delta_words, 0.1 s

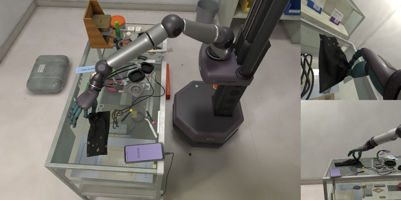R -281 860 520, -17 95 -28, -49 -32 -81, 35, tips 22 31 126, 20 39 110, 4 123 122, -14 121 116, -35 111 98. Camera 1631, 0 81 58, 100 0 0

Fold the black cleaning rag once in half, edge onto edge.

R right 1 down 4 tipaway 0 close 15t500504499i499497497m500500500r500500500l500500500
